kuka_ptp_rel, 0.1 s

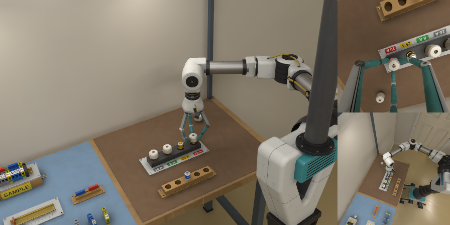R joints 86 30 -86 82 -97 89 -163, 579 -68 64, 0 0 -100, 82 58 0, 33, tips 0 -23 200, 20 11 200, -20 12 200. Torso joints 325. Base. Camera -414 663 1090, 69 -43 -59, -56 -83 -5

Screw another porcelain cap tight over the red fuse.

PTP_REL {A1 -0.14, A2 0.00, A3 0.23, A4 0.06, A5 -0.14, A6 0.13, A7 6.81}
GRIP(16.0)
SET_thumb({thumb_x 0.0, thumb_y 6.1, thumb_z -2.9})
SET_index({index_x -8.1, index_y -4.2, index_z -2.9})
SET_middle({middle_x 8.1, middle_y -3.8, middle_z -2.9})
